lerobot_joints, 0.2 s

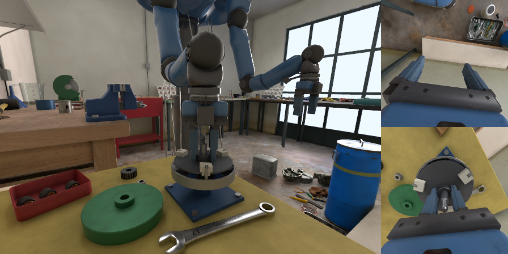R joints 12 26 71 0 -97 17, 582 -321 103, 0 0 -100, 48 88 0, 33. L joints 3 12 104 0 -115 -3, 493 237 163, 0 0 -100, 0 100 0, 94. Torso joints 834. Base. Camera 906 -532 248, -86 47 -20, 48 88 1
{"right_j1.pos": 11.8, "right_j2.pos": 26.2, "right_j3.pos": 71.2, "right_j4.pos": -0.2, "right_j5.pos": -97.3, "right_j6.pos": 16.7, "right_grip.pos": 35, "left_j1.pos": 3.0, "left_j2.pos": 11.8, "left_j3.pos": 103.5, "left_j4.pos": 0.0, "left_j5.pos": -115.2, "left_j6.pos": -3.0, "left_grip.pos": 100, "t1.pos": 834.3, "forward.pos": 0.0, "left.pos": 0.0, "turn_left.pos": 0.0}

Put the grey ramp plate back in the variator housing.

{"right_j1.pos": 11.8, "right_j2.pos": 26.2, "right_j3.pos": 71.2, "right_j4.pos": -0.2, "right_j5.pos": -97.4, "right_j6.pos": 16.8, "right_grip.pos": 51, "left_j1.pos": 3.0, "left_j2.pos": 11.8, "left_j3.pos": 103.5, "left_j4.pos": 0.0, "left_j5.pos": -115.2, "left_j6.pos": -3.0, "left_grip.pos": 100, "t1.pos": 834.3, "forward.pos": 0.0, "left.pos": 0.0, "turn_left.pos": 0.0}
